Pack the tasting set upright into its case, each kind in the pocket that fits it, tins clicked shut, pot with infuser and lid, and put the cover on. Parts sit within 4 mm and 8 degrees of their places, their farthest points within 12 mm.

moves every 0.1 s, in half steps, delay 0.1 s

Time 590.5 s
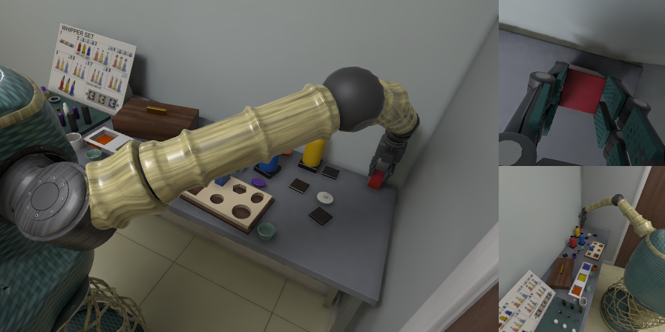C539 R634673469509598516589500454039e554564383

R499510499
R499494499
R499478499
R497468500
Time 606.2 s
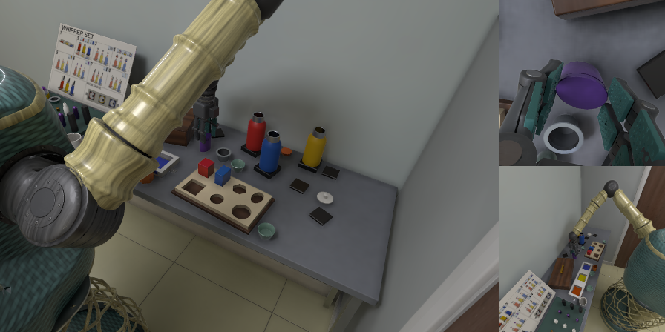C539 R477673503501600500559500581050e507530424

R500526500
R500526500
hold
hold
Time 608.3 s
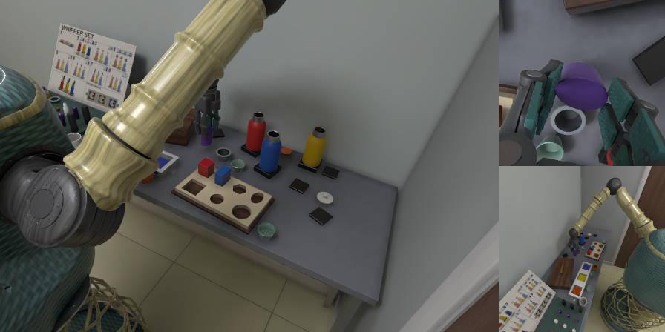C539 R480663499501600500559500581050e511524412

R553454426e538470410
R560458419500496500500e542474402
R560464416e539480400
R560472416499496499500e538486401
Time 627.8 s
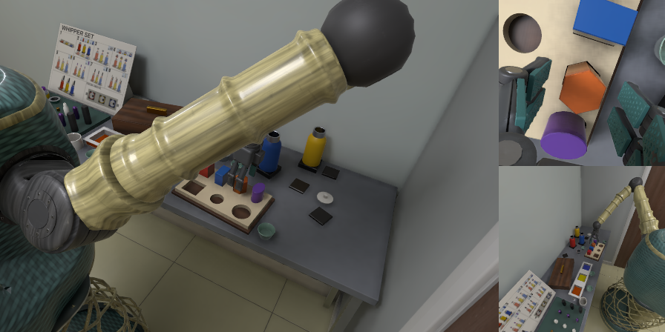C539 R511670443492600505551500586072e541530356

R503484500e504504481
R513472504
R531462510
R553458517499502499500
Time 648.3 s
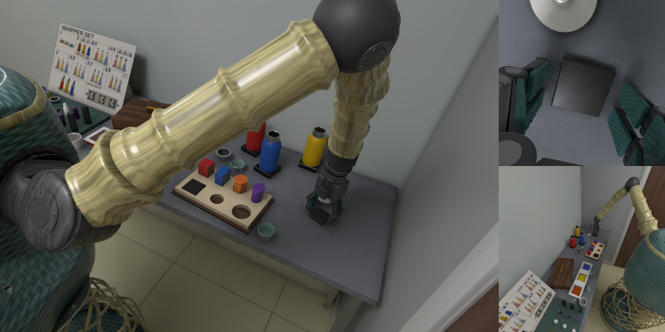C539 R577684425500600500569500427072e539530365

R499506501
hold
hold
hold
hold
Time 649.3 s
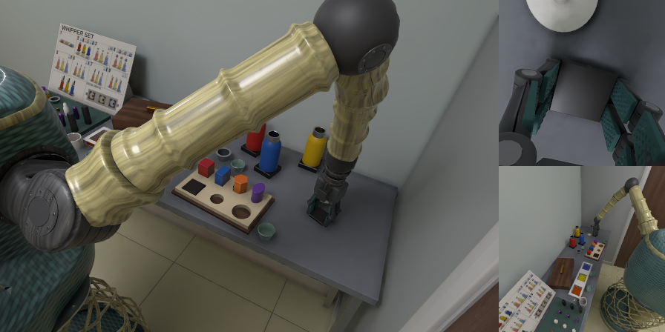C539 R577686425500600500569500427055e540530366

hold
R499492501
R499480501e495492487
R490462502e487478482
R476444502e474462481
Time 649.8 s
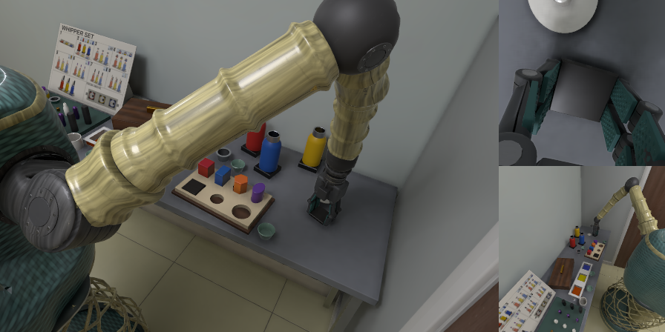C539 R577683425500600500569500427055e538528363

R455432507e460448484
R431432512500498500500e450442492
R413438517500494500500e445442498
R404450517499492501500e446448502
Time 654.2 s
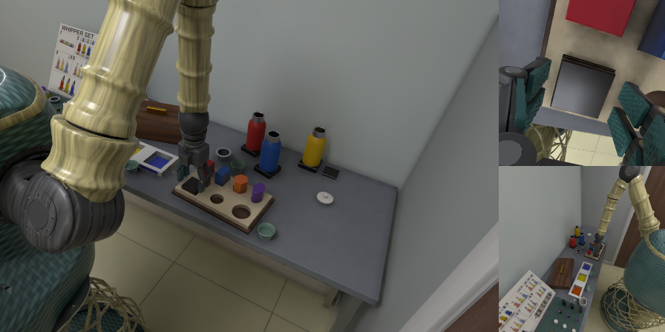C539 R475674442500600500586500448072e478500406

R556432517501492499500
R573434522500484500500
R583442526500476500500e595506405
R583450526500468500500e593518415
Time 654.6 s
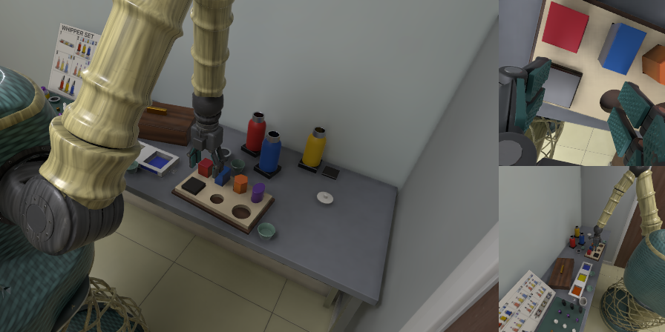C539 R488659446500600500590501457072e494497384

R579458524500464500500
R576462524500464500500
R577464526501464499500
R580466526501464499500
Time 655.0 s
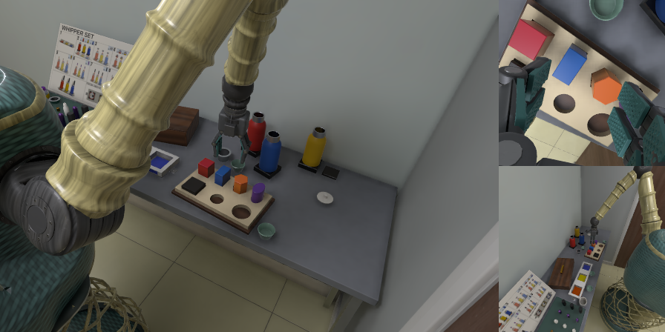C539 R505650451498600500598502483072e511503369

R579468524503464500500
R579472524503464500500
R581474524501466499500e557546468
R580474526500466500500
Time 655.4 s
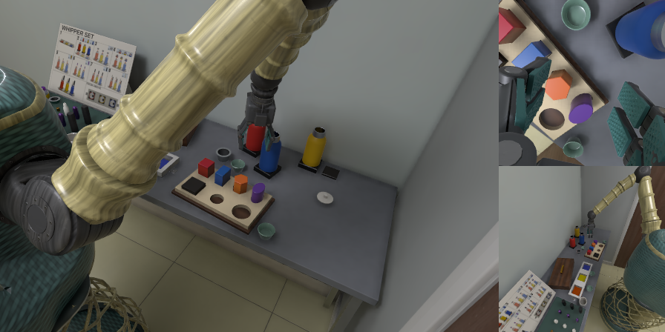C539 R523643457497600502599503511072e525513360

R580476526501464499500
R580480526501464499500
R581482524501464499500
R581484524503464500500e541548494
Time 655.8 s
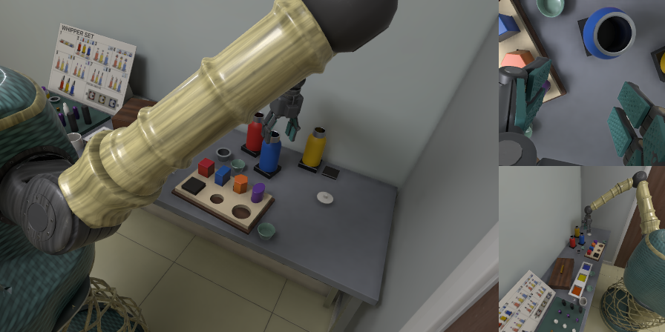C539 R541638463495600501592504538072e535523357

R583486526503464500500e540548499
R584490524503464500500e534546507
R583492526504466498500e530542512
R582494527503466497500e527542518
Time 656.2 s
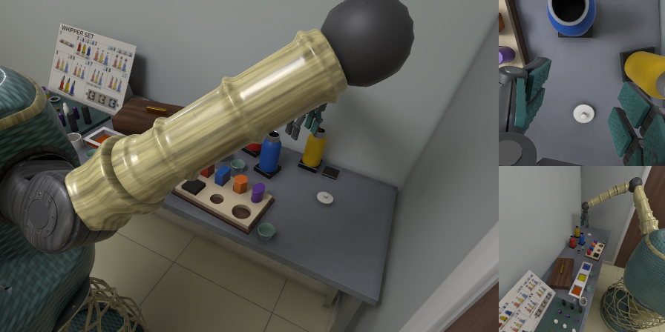C539 R560635469493600502578504563072e543534358

R582500527503464497500
R583510526503464500500
R581524524503464500500
R577538523504466498500
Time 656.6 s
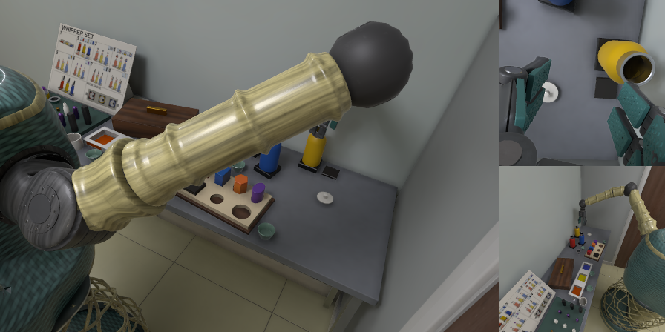C539 R579636475492600503558503582072e549544365

R570558522503470497500
R561576519503478497500e521560539
R544592517501488499500e520562535
R529600510501496499500
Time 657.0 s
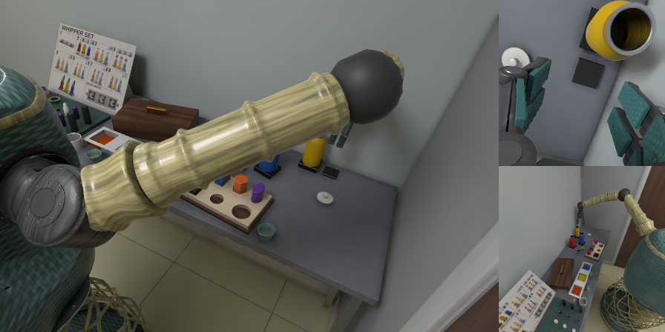C539 R594650479491600503540501592072e553557373

R513592507
R501580501
R496556502
R496536502
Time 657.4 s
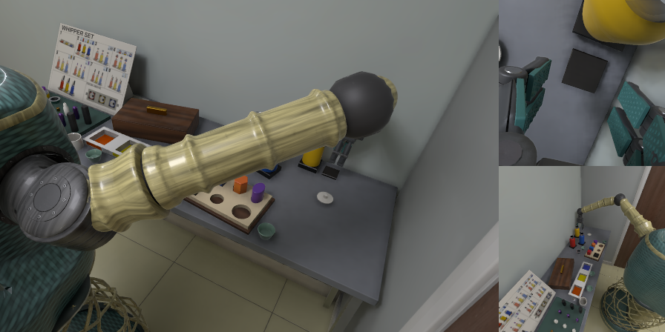C539 R597670480491600503539501592072e555565378

R497516500
hold
hold
hold
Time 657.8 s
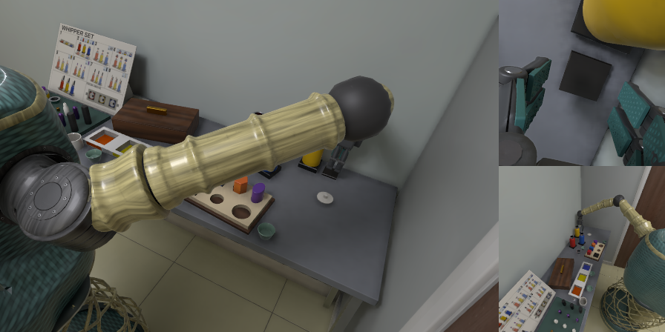C539 R597673480492600503539500592072e555566378

hold
hold
R497508503501500501500
R497518506502502504500
R499530504503506508500
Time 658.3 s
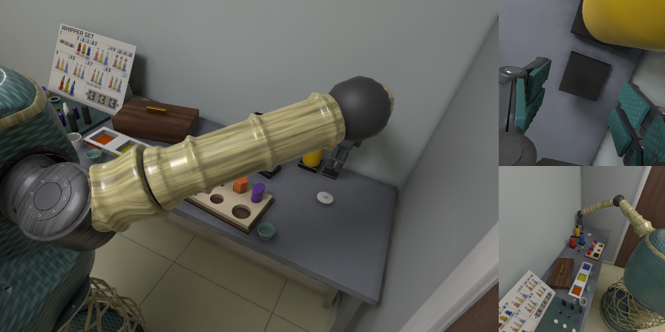C539 R597674481491600504539500592072e556568379

R499538504506508511500
R500536503
R499530501502502504500e507526501
R497520503
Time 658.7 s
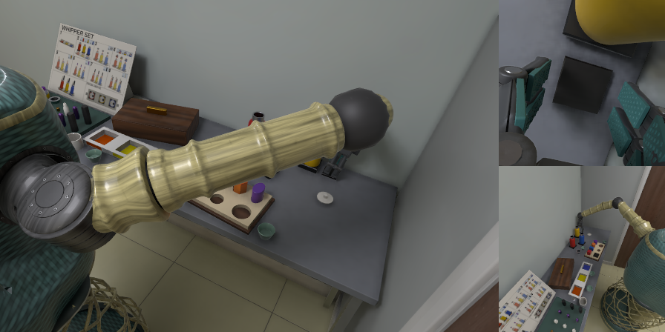C539 R597682482485599507543500590072e558574380

R497516500
R499508499
hold
hold
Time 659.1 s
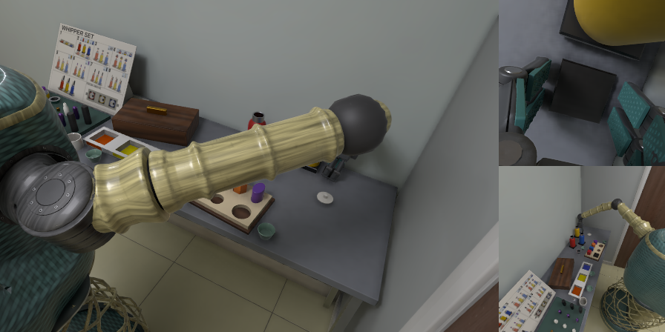C539 R597686482484599507543500590072e558575380

R499498501
R499498501500500500472
hold
hold
hold
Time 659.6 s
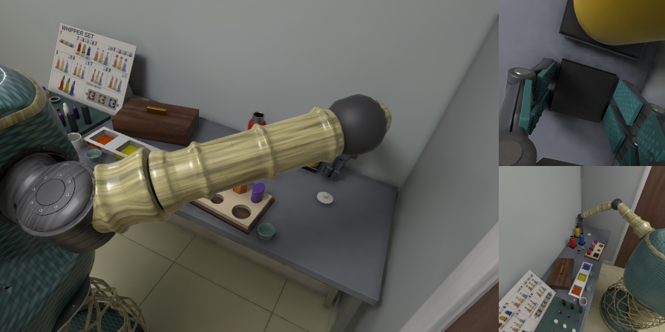C539 R597685482484599507543500590055e558575380

R500498500
R499486499
R497470500
R497446500
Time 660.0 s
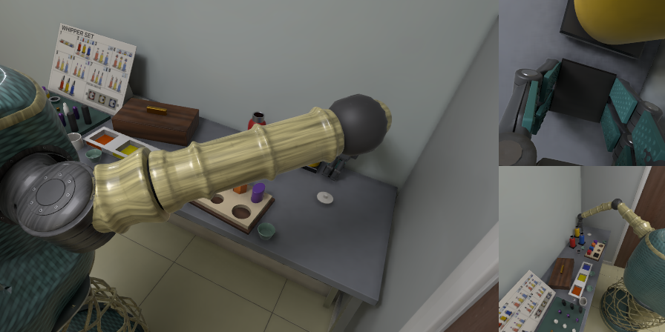C539 R597684482484599507543500590055e558574379

R499424501
R497406500
R497396500e491458478
R496390499e489458473
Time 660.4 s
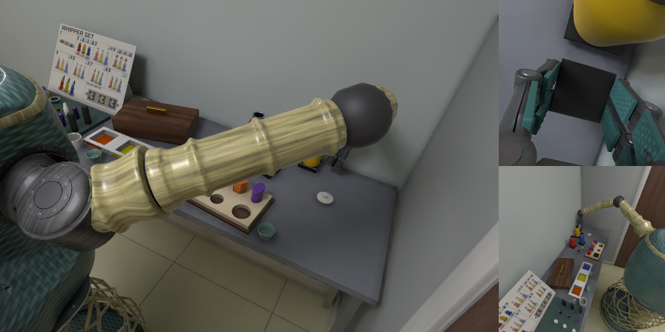C539 R597666482485599508543500590055e556565375

R490392496e488456478
R467402491
R443416485
R421438476
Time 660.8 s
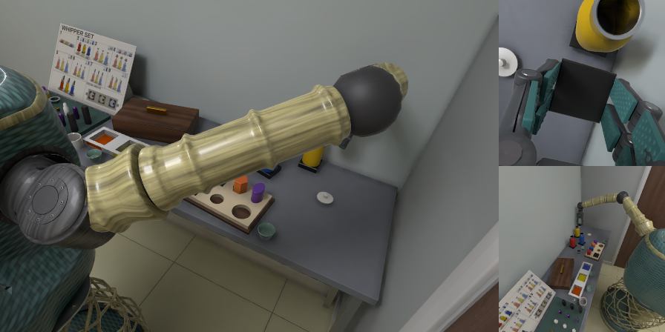C539 R592644480485599507543500590055e553554368

R406458472501502501500
R399472471e491468439
R396476468e491472445
R396478468499502501500e489472451
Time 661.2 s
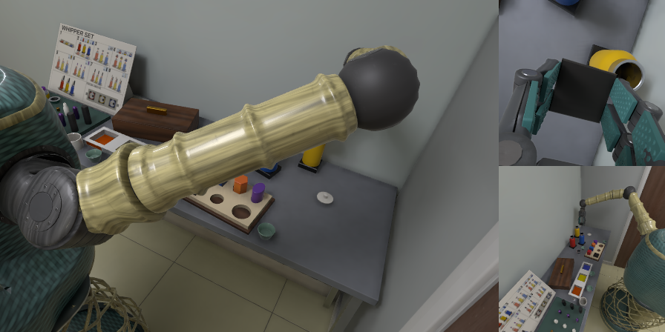C539 R572635473485599508544499590055e551545354

R397478469
R394480469500502503500
R394482469500502503500
R396494468500502503500
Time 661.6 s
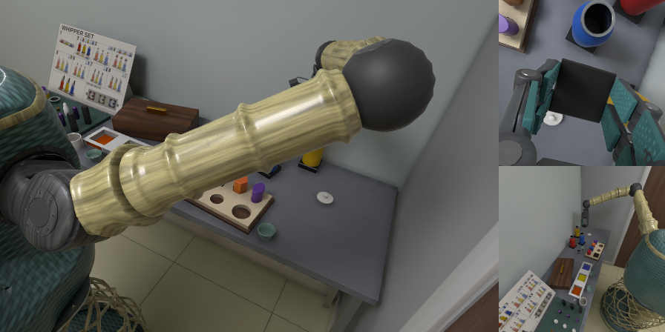C539 R549630466486599509546499589055e547538345

R396508468499502501500
R397524469499502501500e491486483
R401536471500502503500e494492492
R406546472500502503500e494492500
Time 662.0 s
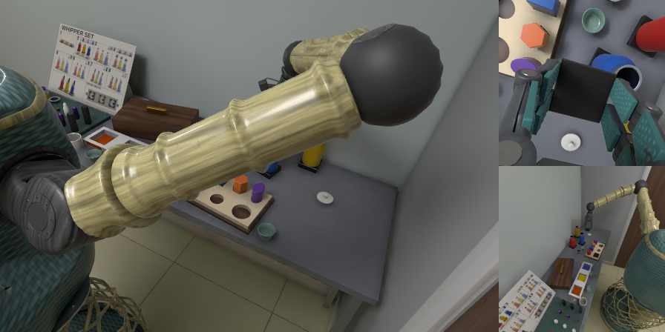C539 R527633459486599508548499588055e544534341

R407552470500502503500e493490510
R407554473e492486520
R407554473499502501500e490484529
R409554472499504501500
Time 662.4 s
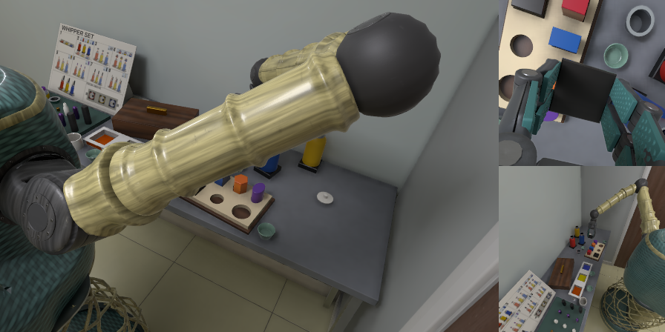C539 R507645452485599509549500587055e542531345

R409554472
R409554472
R411554472501502501500
R421552476e477480566
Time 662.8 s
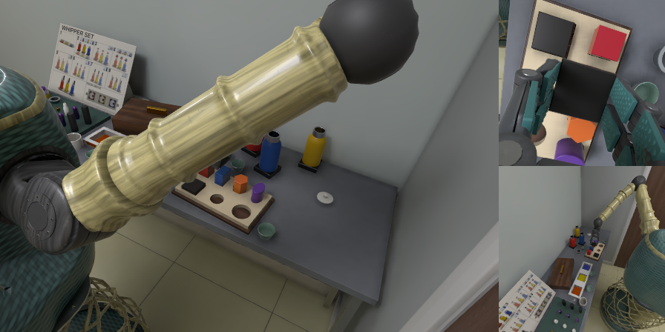C539 R487657445486599508551500586055e536524358

R436548481500500503500e478488567
R457540487e481492556
R477528495e489498539
R491514497e496502519
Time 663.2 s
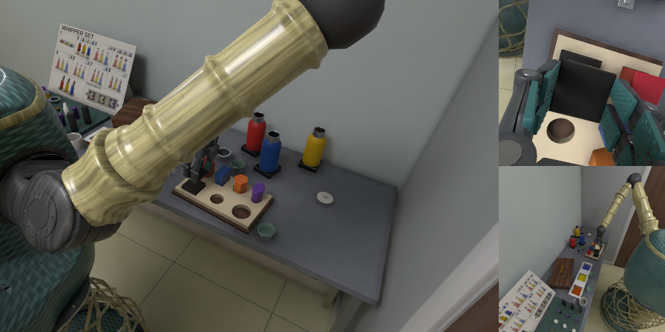C539 R475667441485598509552500586055e531522370

R499504499
hold
hold
R497510500
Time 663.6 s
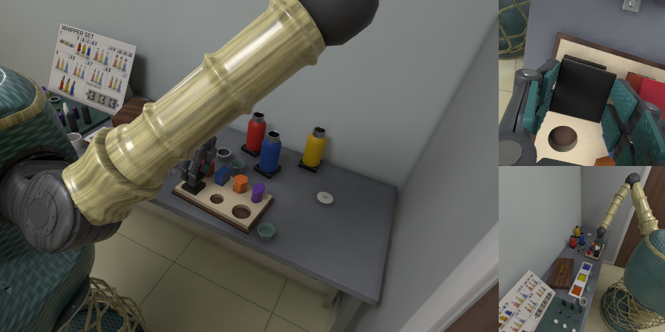C539 R475668441485598509552500586055e532522371

R496522499
R499524499
R500520500
R499520499
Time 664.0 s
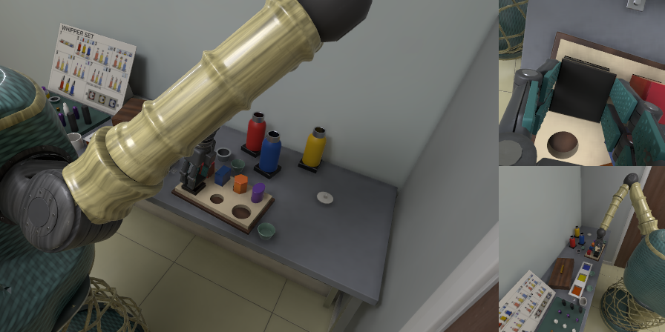C539 R474672441485598509552500586055e530522376

R499518499
R499510501
hold
hold
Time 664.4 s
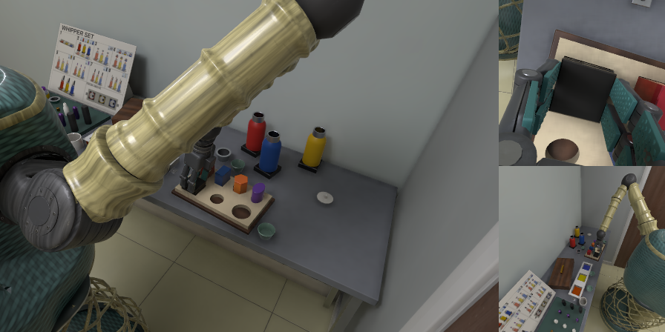C539 R474675441485598509552500586055e529523380

R500498500500498500519
hold
hold
hold
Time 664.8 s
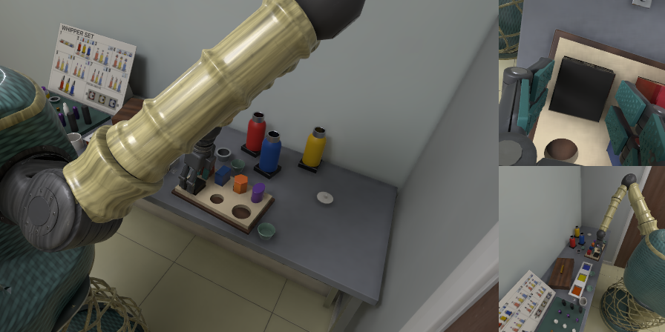C539 R474675441485598509551500586074e530523379

hold
R497488500
R494474503
R483458506e498488473
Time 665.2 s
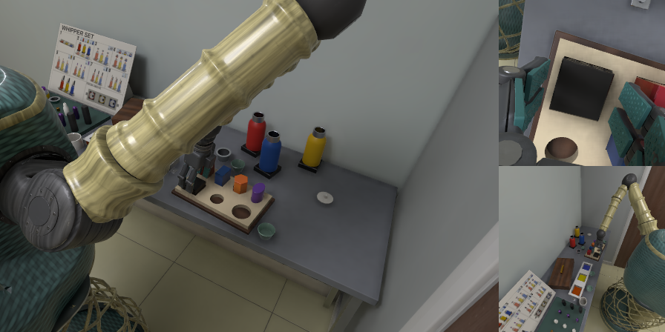C539 R474672441485598509551500586074e530522377

R466446512e489482479
R443446523501498499500e473474505
R425448534501492499500
R413456537500486497500
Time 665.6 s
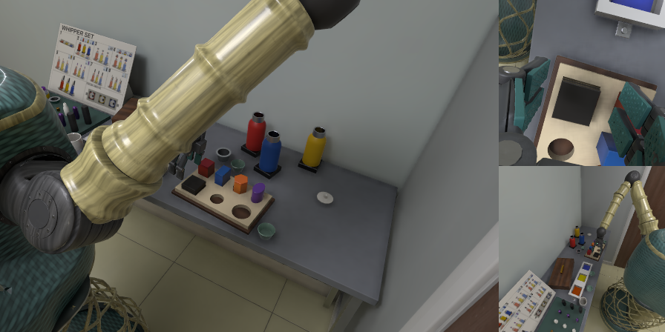C539 R463661446486599509549499587074e524516377

R411466537500482497500
R408474537500480497500e450484568
R405476540501478496500e450490571
R405482540501478496500
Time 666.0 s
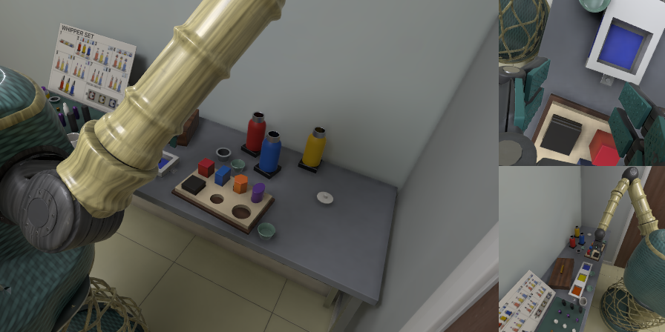C539 R443654454489599507535498594074e511511392

R404486541500478497500
R402488540500478497500
R405492540501478496500e439504571
R405498540501478496500
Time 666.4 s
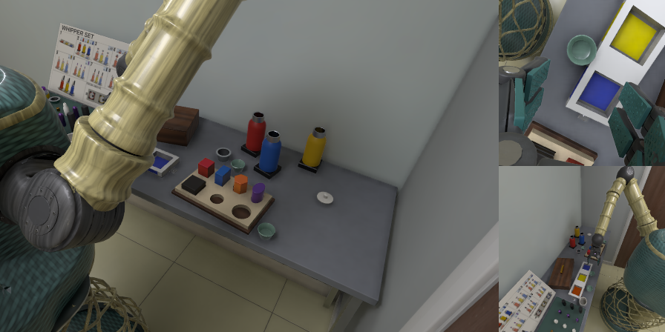C539 R422652463491600505519497598074e497510409

R405500540500478497500
R404504541500478497500
R405508540500478497500e433522571
R405510540500478497500e434528570
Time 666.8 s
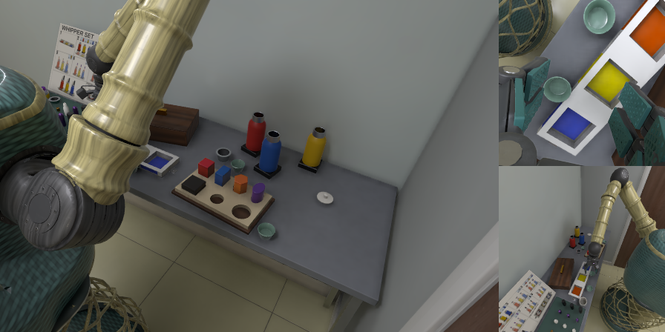C539 R401653472494600503502497600074e481514424

R406514538500478494500e429530567
R406518538500478494500
R406520538498480496500
R409522538498482496500
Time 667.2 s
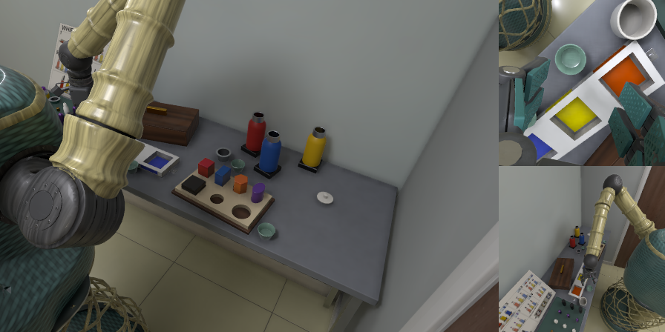C539 R380656480498600500485499599074e464521439

R412524538500484497500e427540552
R420524532501488499500e436540544
R433524528501494499500
R458522518
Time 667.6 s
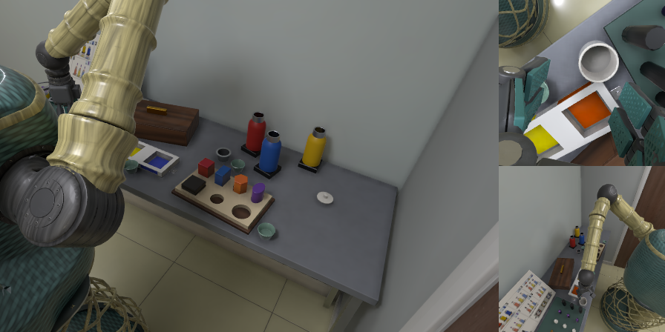C539 R362662487501600500476501597074e449530449

R478518509501500501500
R493510504
hold
R500500500
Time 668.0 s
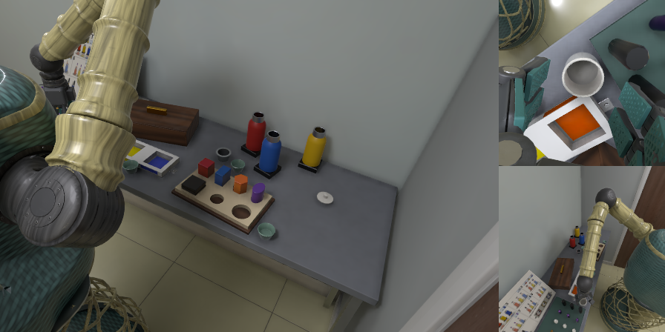C539 R359664489500600500476500597074e446531451

hold
R500502500
R501510501
R503524503
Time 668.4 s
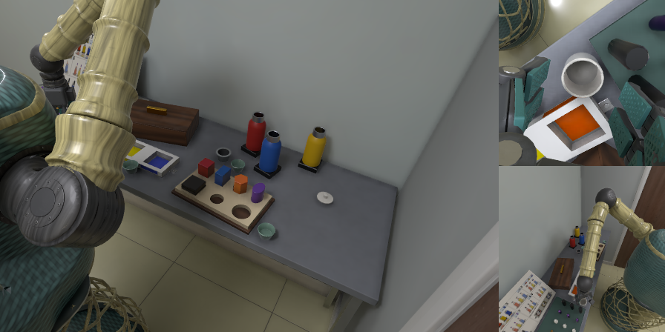C539 R359665489500600500476500597074e446532451

R503544503
R502558504
R500552503e489532520
R500540500e506536522
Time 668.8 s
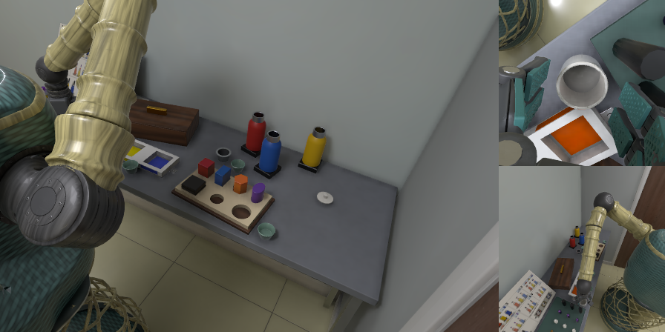C539 R359676490500600500476500597074e443538455

R501530499e513534521
R503522500e512528517
R500512500
hold
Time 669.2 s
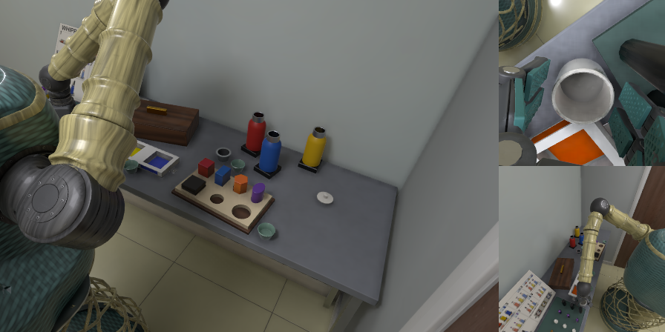C539 R360681490500600500476500597074e445543459

hold
hold
R500500500500500500470
hold
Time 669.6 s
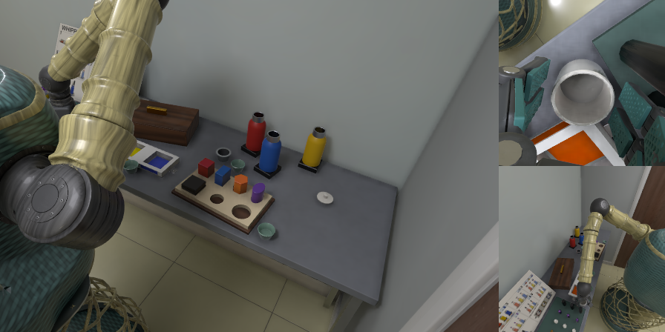C539 R360681490500600500476500597072e445543459

hold
hold
R500498500
R500486500
